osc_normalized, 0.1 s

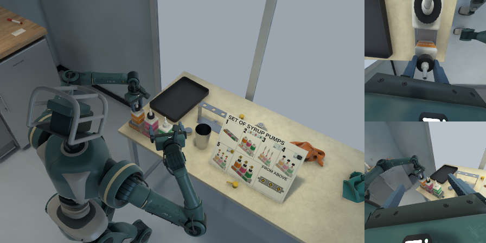R 320 -211 444, 64 73 -23, 75 -67 -3, 110. L 534 171 150, 0 0 -100, -99 17 0, 39. Base. Camera -343 -767 1420, 55 39 -74, 59 -80 1

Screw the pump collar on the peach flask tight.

[0.000, 0.000, 0.000, 0.000, 0.000, 0.000, -1.00, -0.003, 0.000, 0.000, -0.001, 0.008, -0.330, 0.40, 0.000, 0.000, 0.000]
